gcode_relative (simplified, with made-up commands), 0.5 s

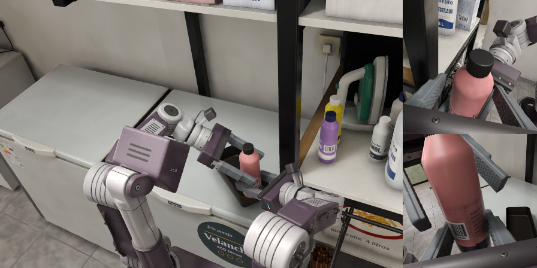R 336 13 1249, 28 91 -32, 96 -29 0, 50. L 333 -14 1313, 14 -85 -51, -99 -17 0, 81. Camera -311 -342 2102, 60 44 -67, 48 -86 -14

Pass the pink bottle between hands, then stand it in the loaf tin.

T1 G91 G1 X0.0 Y0.0 Z0.0 A0.0 B0.0 C0.0 S40.2
T2 G91 G1 X0.4 Y-3.0 Z0.2 A0.0 B0.0 C0.0 S43.2
